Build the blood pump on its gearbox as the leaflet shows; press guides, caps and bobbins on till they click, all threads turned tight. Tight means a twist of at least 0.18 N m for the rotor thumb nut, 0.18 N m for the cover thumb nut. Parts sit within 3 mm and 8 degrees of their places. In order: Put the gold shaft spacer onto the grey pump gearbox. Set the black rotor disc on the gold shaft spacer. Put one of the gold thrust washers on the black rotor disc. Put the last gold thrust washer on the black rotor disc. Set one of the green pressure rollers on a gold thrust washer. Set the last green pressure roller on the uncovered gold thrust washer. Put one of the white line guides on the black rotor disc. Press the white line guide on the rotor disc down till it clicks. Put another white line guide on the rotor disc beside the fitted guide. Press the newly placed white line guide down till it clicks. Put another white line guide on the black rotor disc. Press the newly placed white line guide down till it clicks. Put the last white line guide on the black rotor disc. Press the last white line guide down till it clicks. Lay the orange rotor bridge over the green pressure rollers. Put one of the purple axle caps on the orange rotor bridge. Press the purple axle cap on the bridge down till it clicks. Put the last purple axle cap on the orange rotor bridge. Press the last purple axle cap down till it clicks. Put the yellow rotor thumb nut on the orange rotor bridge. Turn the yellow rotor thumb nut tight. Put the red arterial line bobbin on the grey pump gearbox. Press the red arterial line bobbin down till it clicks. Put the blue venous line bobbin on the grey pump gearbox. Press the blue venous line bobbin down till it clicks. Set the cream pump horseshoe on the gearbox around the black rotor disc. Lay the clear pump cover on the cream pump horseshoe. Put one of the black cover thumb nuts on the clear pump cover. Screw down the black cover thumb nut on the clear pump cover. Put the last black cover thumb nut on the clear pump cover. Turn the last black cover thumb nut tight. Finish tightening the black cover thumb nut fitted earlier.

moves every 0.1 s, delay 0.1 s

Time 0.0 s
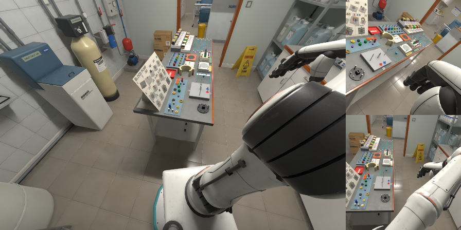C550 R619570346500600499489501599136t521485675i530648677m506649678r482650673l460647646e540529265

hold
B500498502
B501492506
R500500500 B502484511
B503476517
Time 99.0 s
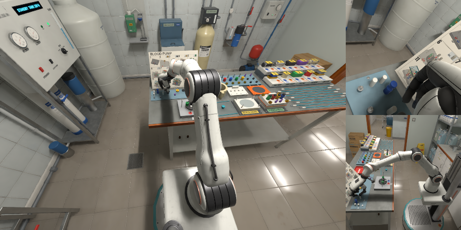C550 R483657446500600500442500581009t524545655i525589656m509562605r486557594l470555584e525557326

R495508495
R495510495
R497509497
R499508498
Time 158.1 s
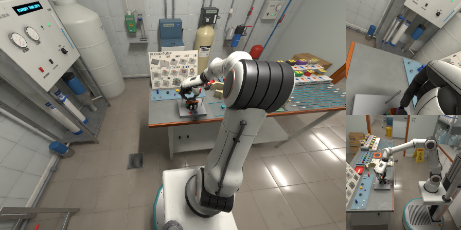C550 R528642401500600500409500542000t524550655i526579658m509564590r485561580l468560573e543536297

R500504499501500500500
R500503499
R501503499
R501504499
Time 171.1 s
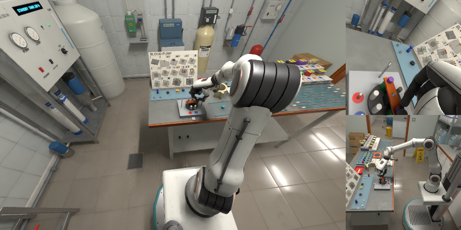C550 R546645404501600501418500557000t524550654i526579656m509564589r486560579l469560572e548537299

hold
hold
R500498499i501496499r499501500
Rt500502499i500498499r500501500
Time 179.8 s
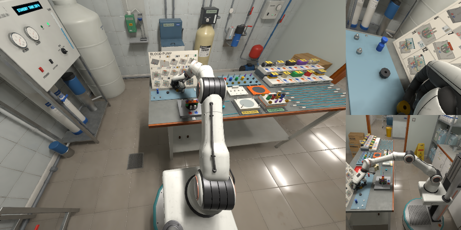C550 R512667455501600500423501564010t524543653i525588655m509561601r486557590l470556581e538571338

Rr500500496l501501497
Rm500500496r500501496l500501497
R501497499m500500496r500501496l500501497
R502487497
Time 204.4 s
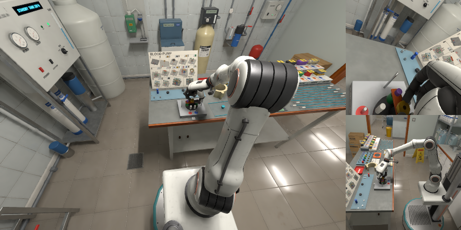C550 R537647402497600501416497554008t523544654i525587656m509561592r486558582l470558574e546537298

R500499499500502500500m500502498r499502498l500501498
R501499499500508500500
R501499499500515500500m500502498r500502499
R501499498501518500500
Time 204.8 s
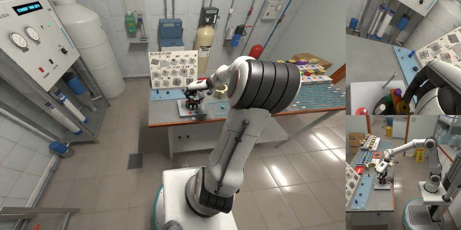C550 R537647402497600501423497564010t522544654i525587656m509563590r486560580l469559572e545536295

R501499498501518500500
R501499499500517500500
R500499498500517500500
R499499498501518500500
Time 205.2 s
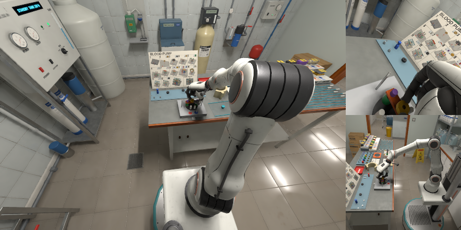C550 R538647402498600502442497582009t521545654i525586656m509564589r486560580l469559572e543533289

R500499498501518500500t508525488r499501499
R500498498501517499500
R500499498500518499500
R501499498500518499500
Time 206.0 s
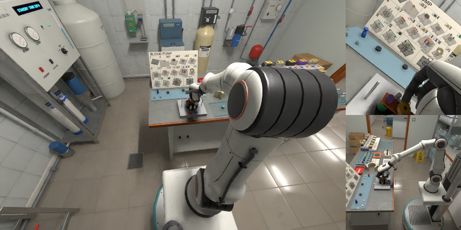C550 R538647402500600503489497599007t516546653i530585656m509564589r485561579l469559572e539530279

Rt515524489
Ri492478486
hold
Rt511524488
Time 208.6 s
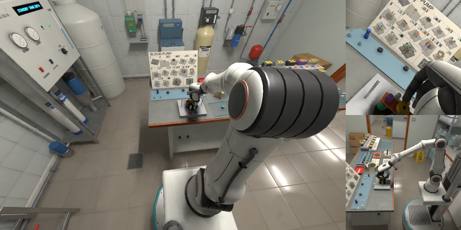C550 R538647402499600504480496598013t524541654i525589657m509562605r486557593l470555584e539531280

Rt503521491i504481489m500499495r500500496l501501496
Rt502518493i503483491r500500496
Rt502514495i502486494m500500495r500500496l501501496
Rt502514495i502485494m500500495r500500496l501501496
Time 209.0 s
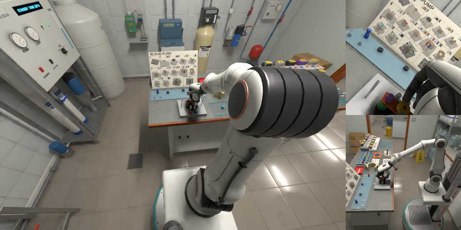C550 R538647402499600504479496598009t524544653i525587655m509561601r486557590l470556581e539531280

Rt503517494i503483493r500500496
Rt503520492i504480490m500500496r500501496l500501497
Rt504522490i505478488m500500496r499501496l500501497
Rt504525489i505476487m500500496r499501496l500501497
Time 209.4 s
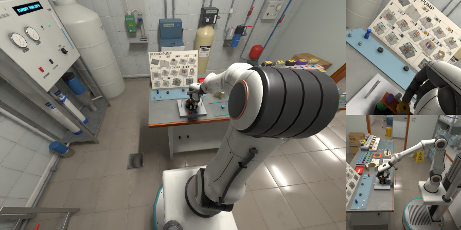C550 R538647402499600504479496598009t523544654i526587656m509561595r486558584l470557576e539531280

Rm500501496r499501497l500501497
Rt504526488i500476486r500502497
Rm500502498l500501498
R502499499500503500500
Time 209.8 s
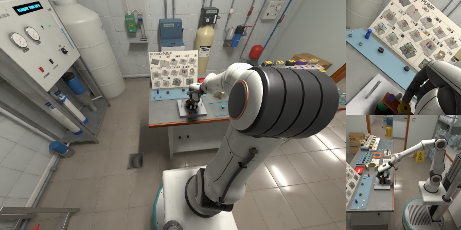C550 R537647402499600504479496598008t522545653i525586656m509562590r486559580l469559573e539531280

R502499499500509500500m500502499r499502499
R502499499500513500500
R502499499500513500500
R503499499500512500500
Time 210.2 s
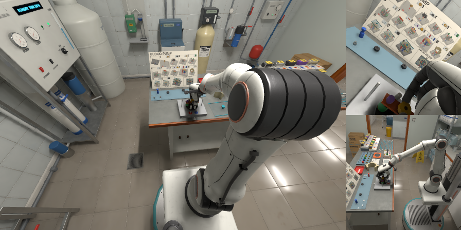C550 R537647402500600504492496600009t521545653i525586656m509564589r485561579l469559572e538530278

R503499499501512500500
R504499499501512500500
R501499499500497500500
Rt506524489i505476487
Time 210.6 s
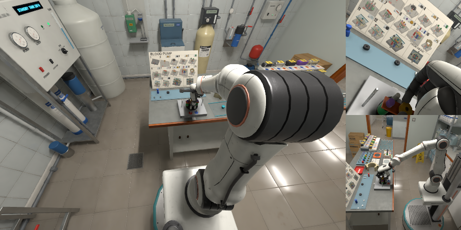C550 R537647402500600504506496600008t523546653i525586656m509564589r485561579l469559572e538530277

hold
hold
hold
hold
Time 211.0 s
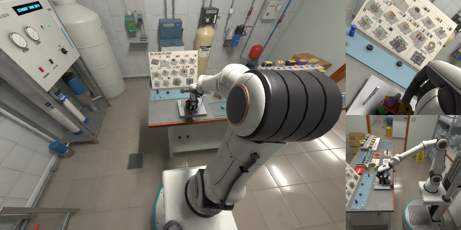C550 R536647402500600504499496600007t524546653i525585656m509564589r485561579l469559572e538530278

R502498499t503516493i503484492
R501498499t501504499i501496499
Rt500499500i500501500
R501498499t500499500
Rt500498499i499501499
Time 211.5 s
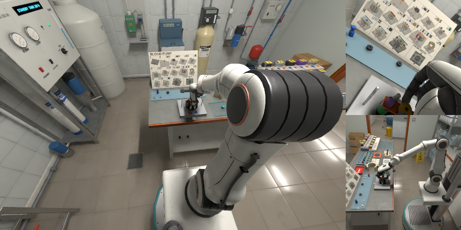C550 R536647402500600504499496600010t524544654i525587657m509564589r485561579l469559572e538530278

Rt500498499i499501499
Rt500495501i499506500m500499504r500499502l500499502
Rt500496501i499506500m500499508r501495505l501497507
Rt500498501i499506500m500499508r500497508l501498505
R500498499i500501500m500500509r500499505l502497505
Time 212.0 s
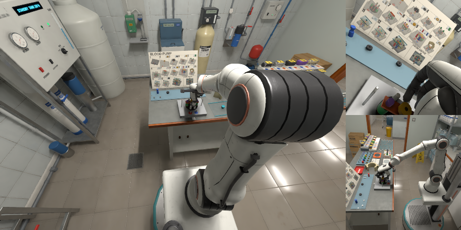C550 R536647402500600504499496600018t524539654i524593656m509563595r486558583l469557576e538530278

Rm500499508r500500504l501499506
Rm500499507r500500503
Rr500500503l500501504
Rr500500503l500500502
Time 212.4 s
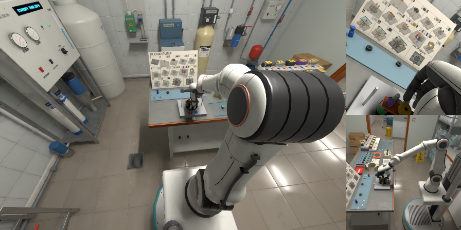C550 R536646402500600504499496600017t524539654i524594656m509562604r486557589l470555582e538530277

Rr500500503l500500502
R503499500r500500503
R506499500500499500500
R505500499500495500500m500500501r500500502l501500500
R502500499500491500500r500500501
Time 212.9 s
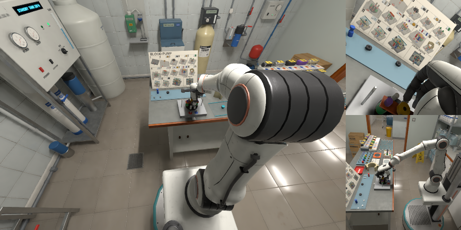C550 R538646402500600504498496600017t524539654i524594656m509562605r486557593l469556585e538530278

R500499500500488500500
R500499500500487500500
R500499500500491500500
hold
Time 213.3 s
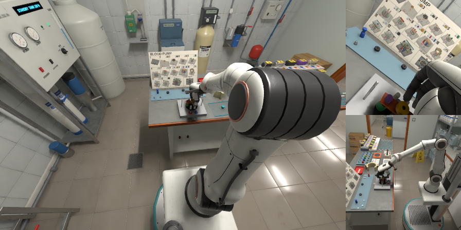C550 R538647402500600504482496598017t524539654i524594656m509562606r486557594l470556585e539531279

hold
R501500498501501501500t500501500i500499500
R501501498t500505500i500495500
hold
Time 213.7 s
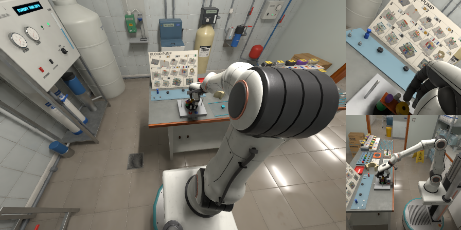C550 R538647402499600504480496598016t524540654i524593656m509562606r486557594l470556585e539531279

R500500500i500495500
Rt500498500i500499500
Rt501507497i502491496m500500497r500500498l500500498
Rt502518492i503482491m500499495r500500496l500500496
Rt503525489i505477487r500500496l501500496
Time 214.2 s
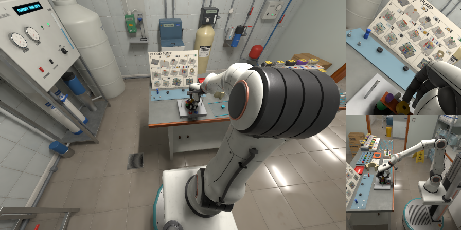C550 R538647402499600504480496598011t524543654i525588656m509562604r486557593l470556584e539531280

Rm500500495r500500496l501501496
Rt504525489i504477488m500500495r500500496l501501496
R499499499i501476487r500500496
Rm500500496r500501496l500501497
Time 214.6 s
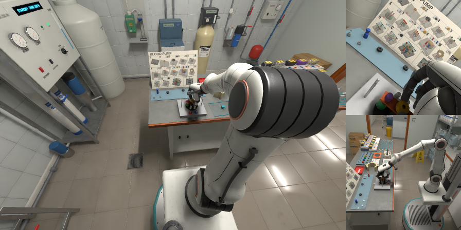C550 R538647402499600504480496598007t524545653i530587656m509561598r486557588l470556579e539531280

Rt504524489m500500496r500501496l500501497
hold
Rm500501496r499501496l500501497
hold
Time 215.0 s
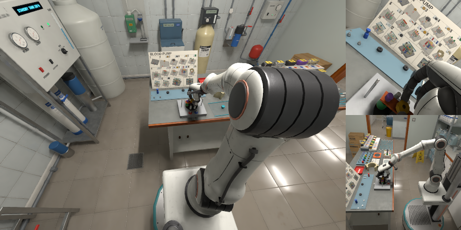C550 R538647402499600504480496598007t524546654i529587656m509561593r486558583l470558575e539531280

R499499499500501500500
R499499499500506500500t505524489m500502498r500502499l500501499
R499499499500511500500
R500499499500513500500
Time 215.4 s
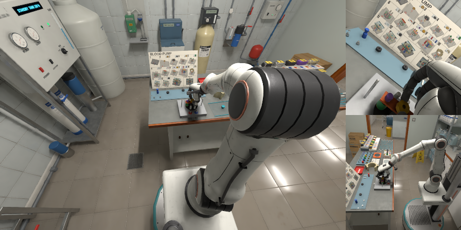C550 R538647402499600504486496599008t523546654i530587656m509563590r486559580l469559573e538530279

R500499499500512500500r499502499
R500499499500511499500
R500499499500511499500t508524488
R501499499500512500500
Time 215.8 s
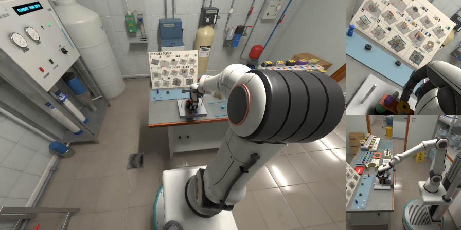C550 R538647402500600504503496600009t521546654i530587656m509564589r485561580l469559573e537530277

R501499499500512500500
R502499499500512500500
R502499499500510499500t510524488
R503499499500508499500
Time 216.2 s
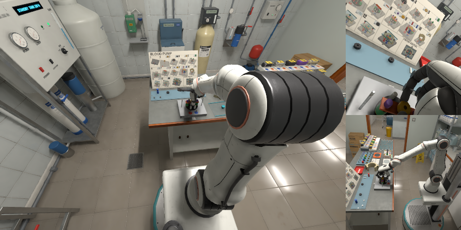C550 R537647402500600504518496598008t523546653i530587656m509564589r485561580l469559573e537530277

R503499499500507500500
R502499499500507500500
R502499499500507500500
R503499499500507500500
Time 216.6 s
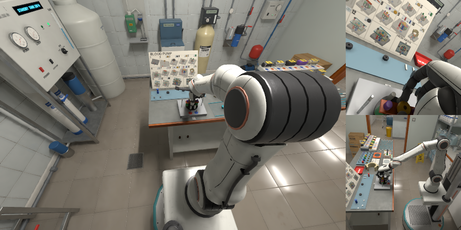C550 R537647402502600505527495596008t524546653i530587656m509564589r485561580l469559573e536530277

R503499499500507501500
R502499499500507501500
R502499499500507500500
R502499499500506500500t509524489
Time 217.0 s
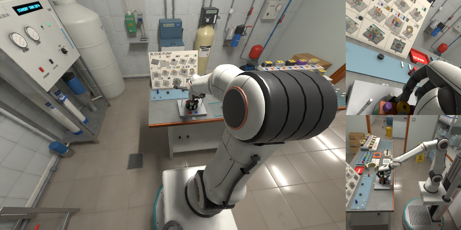C550 R538647401502600505537495593008t524546653i530587656m509564589r485561580l469559573e536530278

R501499499500507500500
R501499500500507500500
R501499500499507500500
R501499499499507500500
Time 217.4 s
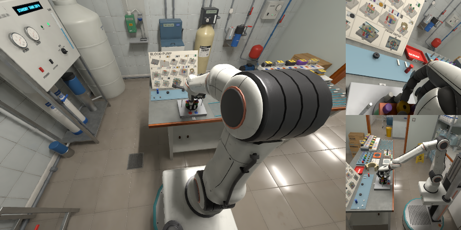C550 R538647402502600505544495589008t523546653i530586656m509564589r485561580l469559573e535530279

R501499499501498500500
Rt511524488
hold
hold
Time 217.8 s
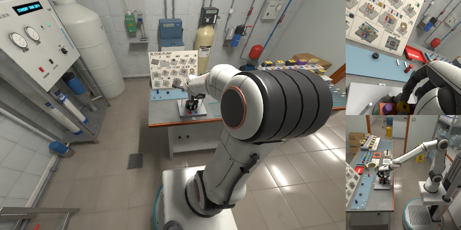C550 R538647401502600505543494590008t523546653i530587656m509564589r485561580l469559573e535530278

R500499500
Rt506513495i499486493
Rt500501500i500499500
Rt500499500i500501500
R501499499t501499500i501502500
R501499499t501499500i500502500
Rt501498500i500502500
Rt501494500i498507500m500498506r500497504l501498503
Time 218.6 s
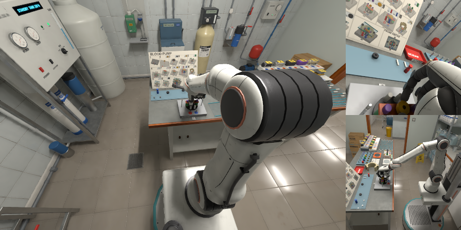C550 R538647401502600505544494590013t523543654i530590657m509564589r485561580l469559573e535530278

Rt501492501i496506500m500499508r501496505l500498504
Rt501495501i496504500m500499508r500497509l501497508
Rt500499501i496501500m500500509r500499506l501499505
Rm500499508l501500502
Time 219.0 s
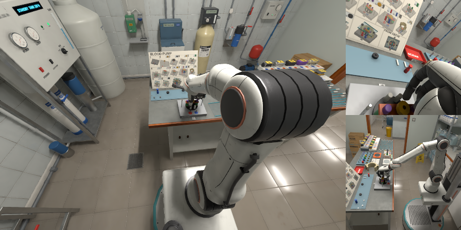C550 R538647402502600505544494590021t524537655i525595657m509562599r486557588l469556580e535530278

R501492500t501504500i499499500m500499507r500500506l501499505
R501480501t501508498i500495498m500500502r500500504l501499504
R507478511500503500500t500502500i500498500m500500501r500500504l501499504
R516490526499510500500t500502499i500497499r500500501
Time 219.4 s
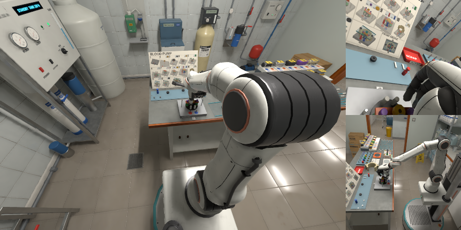C550 R539640404503600506546494589013t524542654i524592655m509562605r486557593l470555584e535530277

R522502538499515500500t501508497i502490497m500500497r500500497l500501498
R524506543500516500500t500499500i500500501m500500501r500500501l500500501
R525506545501517499500t501505499i501494499m500500499r500500499l500500499
R526506544501517499500t500496502i499504502m499500502r500500502l500500502
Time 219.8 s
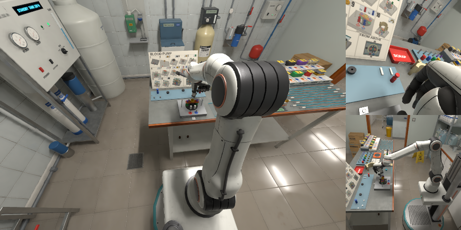C550 R549642422503600503566496575010t525544653i525589656m509561604r486557593l470555584e535536297

R526505544501517499500
R526505545501517499500
R523507540501515499500l501500500
R518510529501512498500
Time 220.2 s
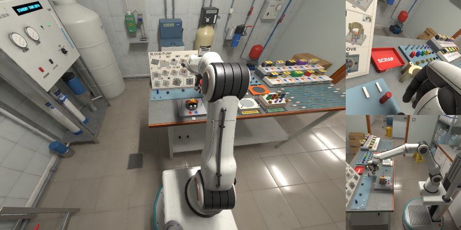C550 R560645440504600501582496557012t525543654i525590656m508562605r486557594l469556585e535548318

R511513519502508498500
R506516511502504499500
R503514504
hold
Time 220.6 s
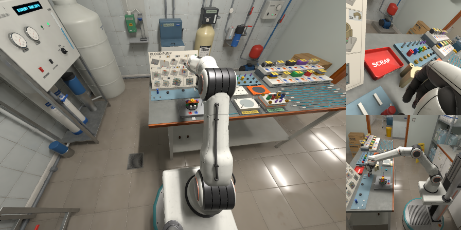C550 R563652446505600502586495550012t525542654i525590656m508562605r486557594l470556585e536555325

hold
hold
R500500500
R499503501
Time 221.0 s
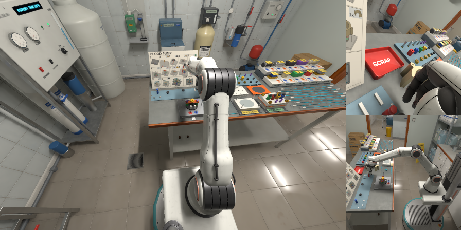C550 R563652446505600502586494551013t525542654i525590656m508562605r486557594l470556585e536555325

R497507504
R496510505
R498509504
R499508501
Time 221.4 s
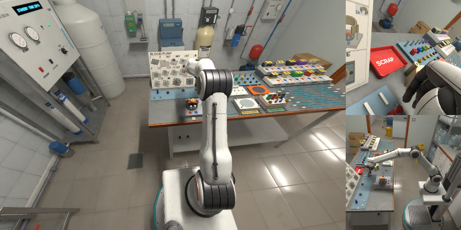C550 R562656448505600502586494551013t525542654i525590656m508562605r486557594l470556585e535557327

R500507500
R500504499
hold
hold
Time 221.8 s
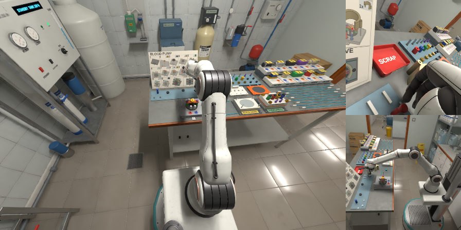C550 R562659449505600503586494551013t525542654i525590656m508562605r486557594l470556585e535559329

hold
hold
Rt499506500i500495500
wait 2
Rt500502500i500495500
Rt500501500i500495500
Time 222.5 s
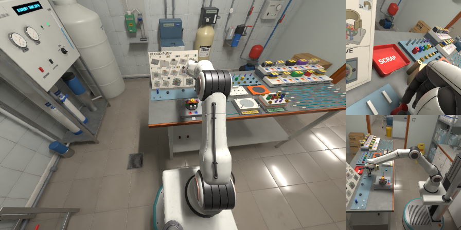C550 R562659449505600502586494551005t524548654i525587657m508561605r486557594l470556585e535559329

Ri501495500
Rt500499500i500498499
Rt501503498i501496497m500501498r500500497l500500497
R500500499t501507497i501493496m501500495r500500496l501500496
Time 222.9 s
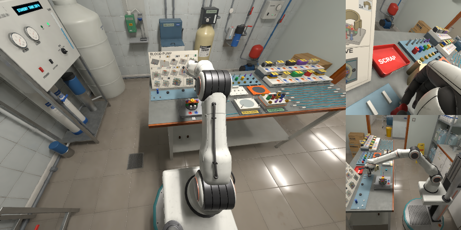C550 R562659449505600503586494551004t524547655i526584657m508561605r486557594l470556585e535559329

Rt501508496i501493496r500500496
Rt501509497i501492497m500500495r500500496l501501496
Rm500500496r500500496
Rm500500496r500501496l501501497
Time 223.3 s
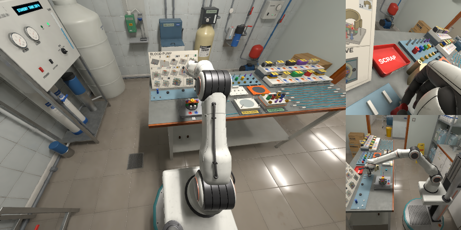C550 R562659449505600502586494551002t525549654i526583656m509562599r486557588l470556579e535559329

Rm500500496r500501496l500501497
Rm500500496r500501496l500501497
R500491498m500500496r500501496l500501497
R499477496m500501496r500501496l500501497
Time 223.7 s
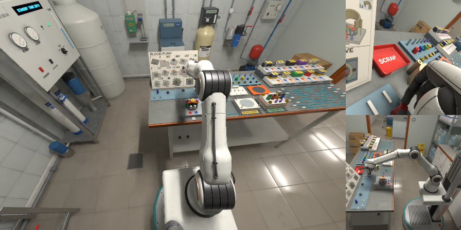C550 R562659448505600502586494551002t525549654i525583656m509562593r486558583l470558576e535558328

R495468487501501500500
R488467473500502500500m500502498r499502498l500501498
R483472461500503500500
R480477454500504500500
